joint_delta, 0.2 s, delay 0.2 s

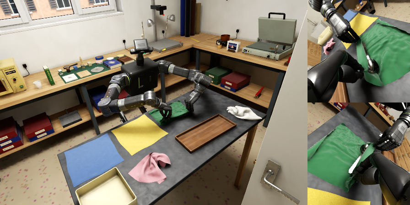R joints 95 44 -73 93 108 -73 -33, 518 -124 52, -1 0 -100, 15 99 0, 0, tips 13 43 124, 22 50 126, 4 53 125, -13 47 122, -27 49 110. L joints 95 19 -64 61 105 -89 -56, 582 47 70, 0 0 -100, 17 99 0, 0, tips 16 -40 125, 23 -52 126, 2 -47 125, -13 -47 121, -27 -49 110. Torso joints 179. Base. Camera 1319 -738 823, -70 46 -54, 59 80 -8

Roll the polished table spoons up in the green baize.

R498504499520492509516500t507534481i496479490m501490495r500500500l500500500 L496549495592518510555500t504464481i496522490m502508495r500500500l500500500 B500500500
